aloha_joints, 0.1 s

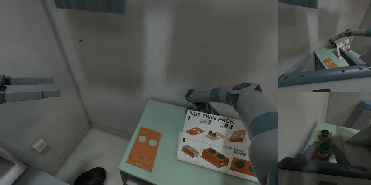R joints 67 49 -112 54 64 -89 -36, 489 -731 76, -47 -65 -60, -81 58 0, 70. L joints 48 43 -21 117 -78 68 -8, 576 119 516, 21 -92 -34, -93 -30 22, 128. Torso joints 860. Base. Camera 136 -31 795, 71 -27 -65, -35 -94 0
[0.832, 0.756, -0.373, 2.042, -1.353, 1.193, -0.142, 1.00, 1.173, 0.863, -1.953, 0.943, 1.109, -1.561, -0.636, 0.55, 0.860, 0.000, 0.000, 0.000]

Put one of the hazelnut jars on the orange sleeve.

[0.832, 0.756, -0.373, 2.041, -1.353, 1.193, -0.142, 1.00, 1.168, 0.866, -1.952, 0.942, 1.107, -1.552, -0.635, 0.55, 0.860, 0.000, 0.000, 0.000]
